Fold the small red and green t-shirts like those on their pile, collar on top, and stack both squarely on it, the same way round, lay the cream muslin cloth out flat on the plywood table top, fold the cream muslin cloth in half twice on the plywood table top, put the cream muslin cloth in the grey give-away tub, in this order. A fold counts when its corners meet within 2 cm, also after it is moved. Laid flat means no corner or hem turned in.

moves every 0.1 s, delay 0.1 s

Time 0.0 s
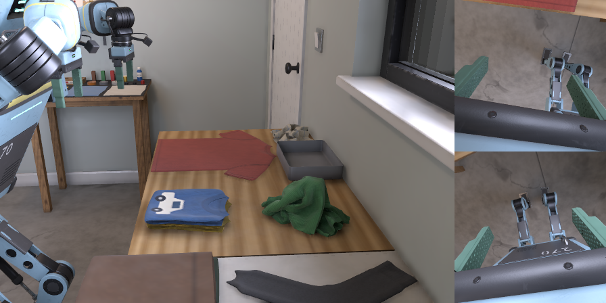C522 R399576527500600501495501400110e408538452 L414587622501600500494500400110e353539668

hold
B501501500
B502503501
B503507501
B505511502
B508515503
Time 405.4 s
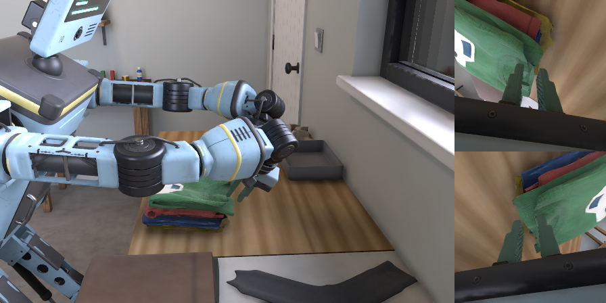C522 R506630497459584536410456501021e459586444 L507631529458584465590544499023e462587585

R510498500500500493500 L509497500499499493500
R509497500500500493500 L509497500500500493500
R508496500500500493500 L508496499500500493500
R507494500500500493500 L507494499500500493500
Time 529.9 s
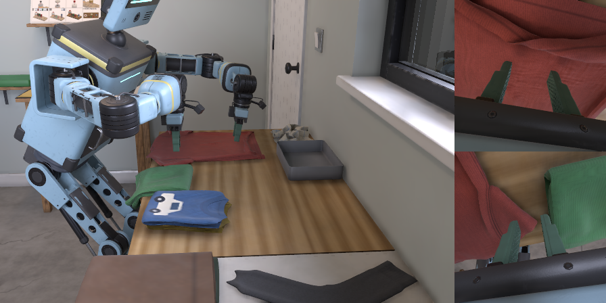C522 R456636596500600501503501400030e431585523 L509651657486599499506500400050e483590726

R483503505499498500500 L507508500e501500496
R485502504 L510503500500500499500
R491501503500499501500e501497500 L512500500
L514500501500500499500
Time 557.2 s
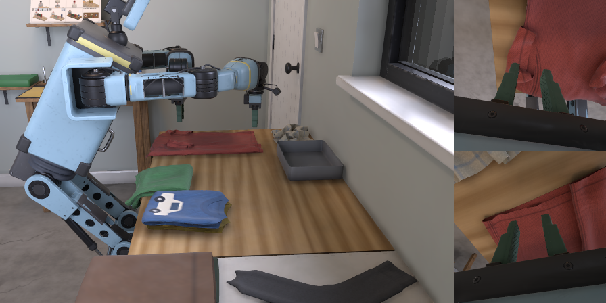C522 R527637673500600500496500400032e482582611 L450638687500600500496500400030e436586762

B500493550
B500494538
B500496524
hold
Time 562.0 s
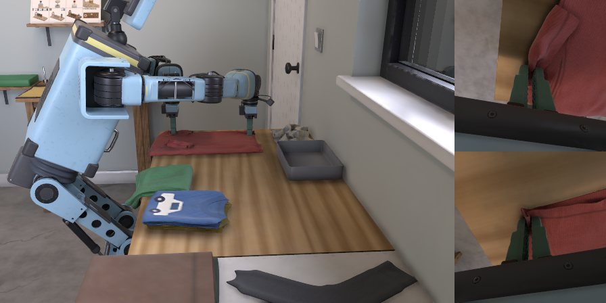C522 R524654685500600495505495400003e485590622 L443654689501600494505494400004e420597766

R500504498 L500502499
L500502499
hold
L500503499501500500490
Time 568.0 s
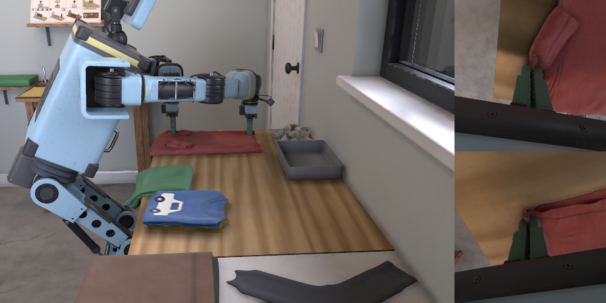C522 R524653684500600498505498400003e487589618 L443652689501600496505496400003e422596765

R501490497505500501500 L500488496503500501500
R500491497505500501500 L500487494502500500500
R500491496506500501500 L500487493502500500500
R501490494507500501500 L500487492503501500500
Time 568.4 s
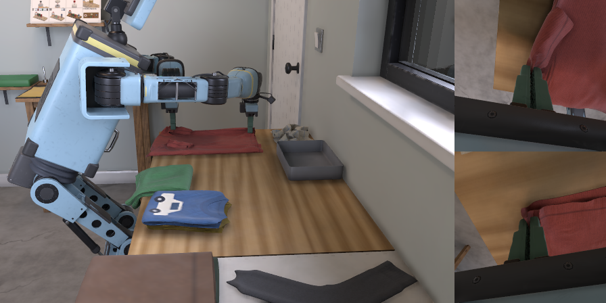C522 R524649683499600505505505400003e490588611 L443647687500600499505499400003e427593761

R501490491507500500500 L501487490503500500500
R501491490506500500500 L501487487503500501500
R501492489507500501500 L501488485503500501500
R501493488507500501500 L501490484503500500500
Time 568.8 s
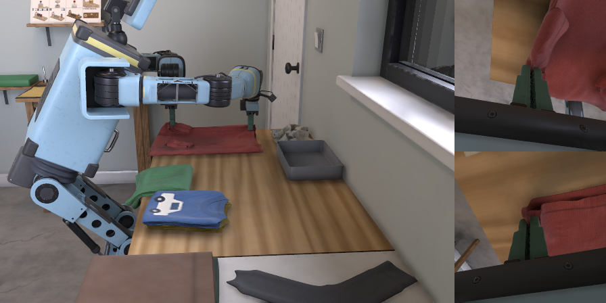C522 R525645679499599515505515401003e493588600 L444641682499600504505504400003e433589755

R501494487507500501500 L501491482503500500500
R500494487508500501500 L501492481503500500500
R501496485508500500500 L501494480503500500500
R501497484507500500500 L501496479503500500500e515485475
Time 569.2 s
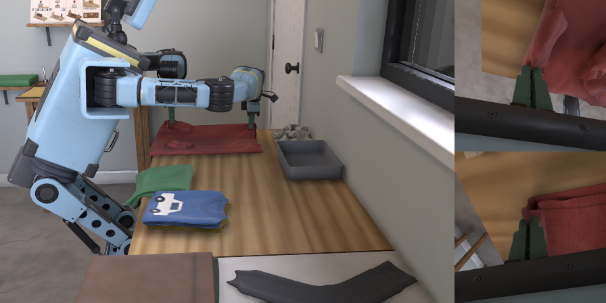C522 R525642674498596526505526404003e494589588 L444638674499600508505508400003e440587745

R501498485508500501500 L501498479503500500500e514479474
R501500485508500501500 L501500480503500500500e512485475
R501502485507500501500 L501502480503500500500
R501502486507500501500 L502503480503500500500
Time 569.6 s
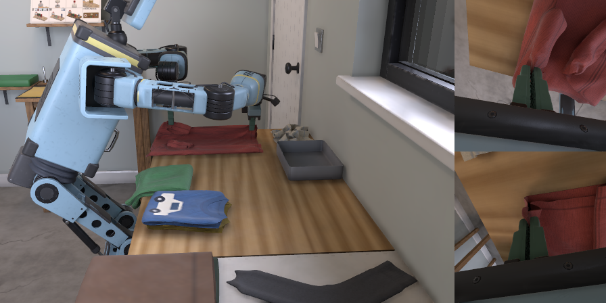C522 R525642667498593537505537407003e493591576 L444637665499599513505513401003e446580733

R501504486508500501500 L501504482503500500500
R501504487508500500500 L501506483503500500500
R501506489507500500500 L501508485503500500500
R500507491507500501500 L501509487503500500500
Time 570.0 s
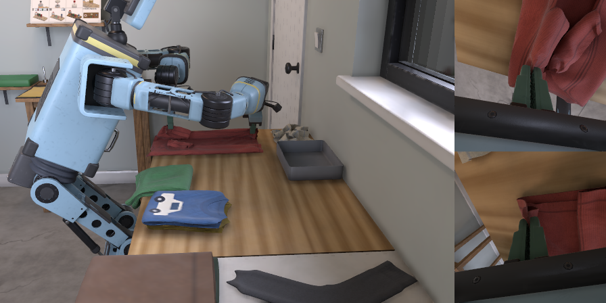C522 R526643661497588547505547412003e491595567 L445639657499598518505518402003e449581723

R501507492507500501500 L501509489502500500500
R501508493506501500500 L500510491502500500500
R500507495506501500500 L500510493502500500500
R500507496506500500500 L500509495502500500500
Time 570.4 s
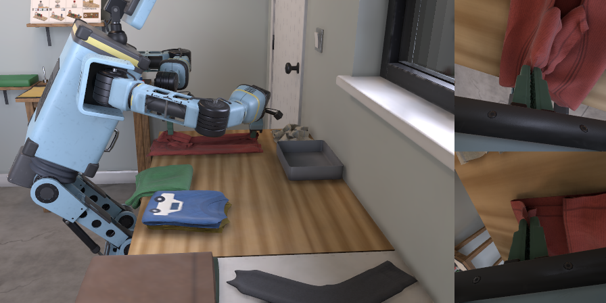C522 R526647658497583555504555417003e488599560 L445643653499598521505521402003e450583717

R500507497505500500500 L500509496502500501500
R500508497505500501500 L500510497503500501500
R500507498505500501500 L500509497
R500506499504500500500 L500508498502500500500
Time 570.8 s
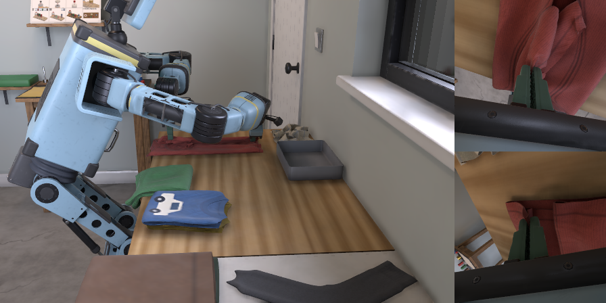C522 R526650656496579562504562422003e486603557 L445648651498597525505525403003e450585713

L500505500
R500501500
hold
hold
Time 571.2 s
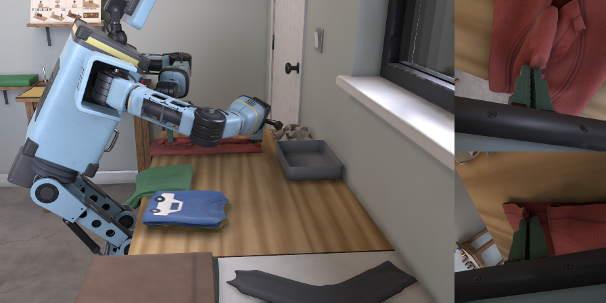C522 R526651656496577564504564423003e486603557 L445649651498597526505526404003e450586713

R500499501500500500507 L500500500500500500510
R500498503500500500515 L500500500500500500513
R500497504
R500498504
R500499502
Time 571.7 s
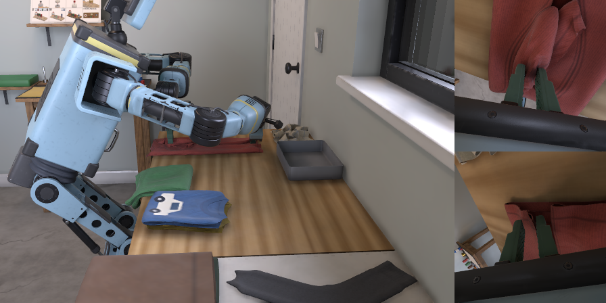C522 R526650657497577564504564423018e486603558 L445649651498597526505526404016e450586713

R500499500 L500500499
R500497497 L500497498
R500496495 L500494497
R500495494 L500493497
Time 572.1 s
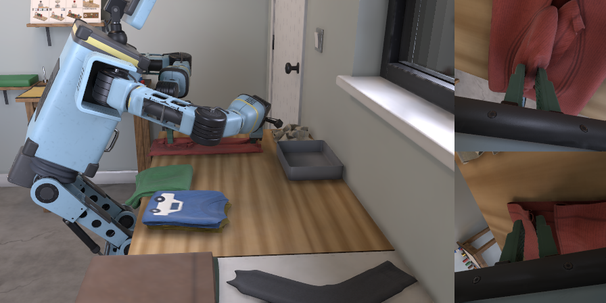C522 R526649657497577564504564423018e486603557 L445648650498597526505526404016e451585712

R500494493 L500493497
R500493493 L500492498e501490497
R500493494 L500491498500500500503e501487498
R500492495 L500491499e500490499
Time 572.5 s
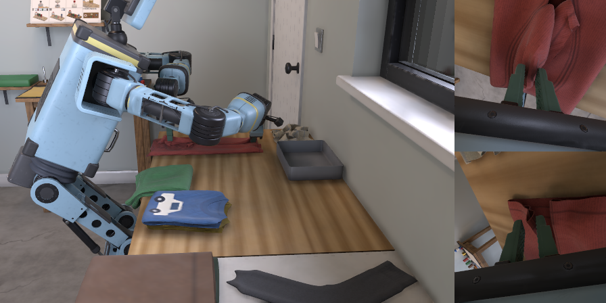C522 R526647654497577564504564423018e486602554 L445645649498597526505526404016e451582711

R501491497500500501503 L501491499499499500500
R501492498498502502500 L501492500498494499500
R501494499495504503503 L501493501497489498500
R501492499494505503500 L503492503496486498500
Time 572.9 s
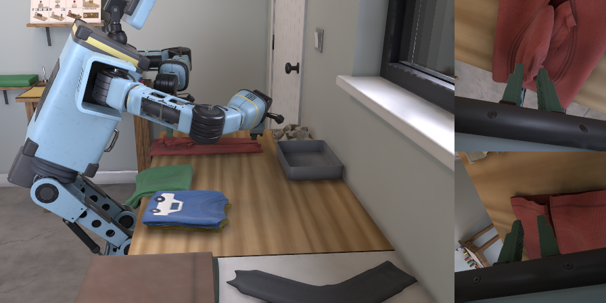C522 R526643653496578562501562422021e486599555 L446641649498597524511524404019e451580713

R501492499494506504500 L504491504495485498504
R501492499494506504500 L505491506495485498500
R501492499494505504504 L506492508496486498503
R500492500494505504500 L508492510496486498500
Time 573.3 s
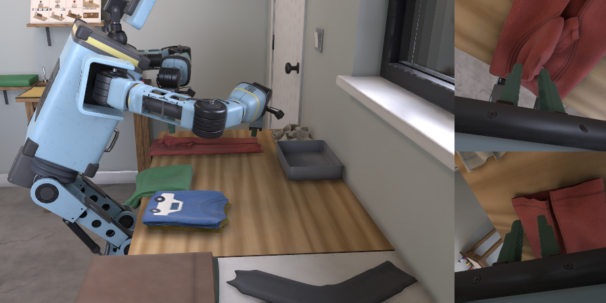C522 R527639652497583555491555417025e488595557 L447638651496599516533517407026e449579720

R500492500494506504500 L509492512495485498500
R501492501494506504500 L510491514495485498500
R501491501494505504504 L511492515496485498503
R500492501494505504500 L513492517496485498500
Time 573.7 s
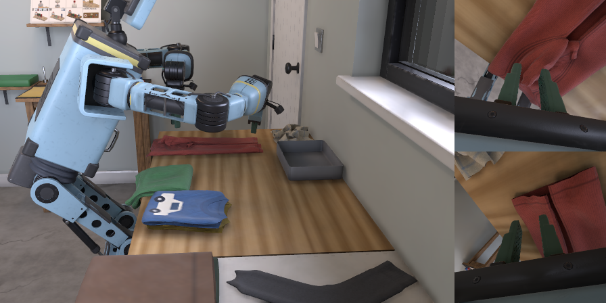C522 R527636653496587548480547414029e490592561 L452634656496600508553509416029e447578730

R500492501494505504500 L514493518495486498500
R500493503494505504500 L514493520495486499500
R501492503494505504503 L514494521496486499504
R501493503495505504500 L515494521497487498500
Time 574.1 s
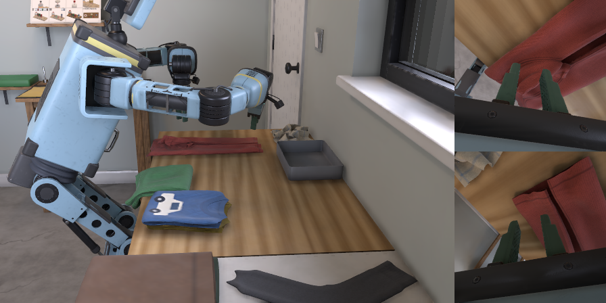C522 R527632653494591541471537412032e491588566 L458631664497600501570503429033e442578741

R500493503495505503500 L515494521497488498500
R500494504495504503500 L515495521496488498500
R500494505495504503500e503491513 L515496521496489499500
R500494505496504503500e503489512 L514496520497490499500
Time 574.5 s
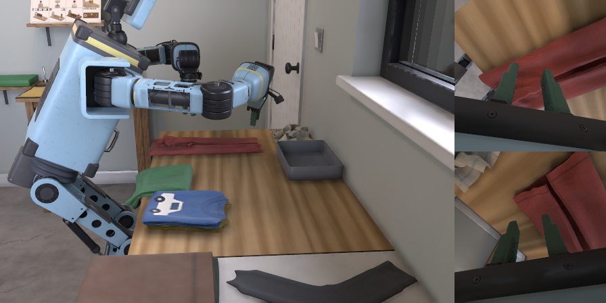C522 R527629655491593534463529412032e493585571 L464628674500600495582497443033e437579750

R500494504496504503504e502492511 L513496520497490499503
R501495504496503502500 L513496519497491499500
R500496505497503502500 L511497517498492499500
R500498503 L507499510499495499500
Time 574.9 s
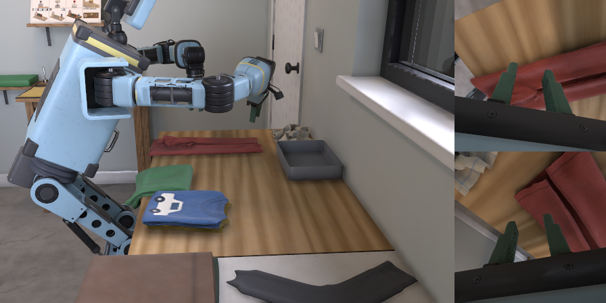C522 R527627657490595529457522412036e494582576 L470627682502600491589494455036e433579756

hold
hold
hold
hold
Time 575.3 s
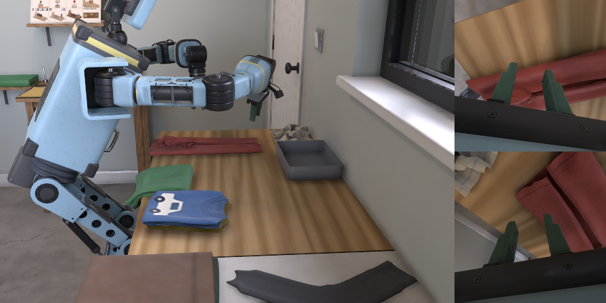C522 R527627657489595529456521413036e494582576 L471627684503599490590493458036e432579756

hold
B500501495
B498502482
B496505465
B495507449
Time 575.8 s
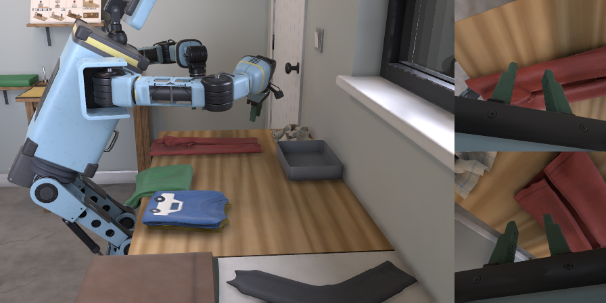C522 R527627653490595529453521414036e489582570 L472627681503599490589493455036e437579754

B495508439
B495509437
B495508441
B495507451
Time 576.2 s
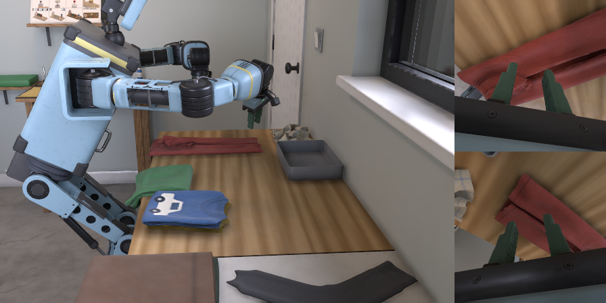C522 R524627627495595531439522424036e472582553 L475627665501599490579493440036e454579742

B496504466
B498502485
hold
hold
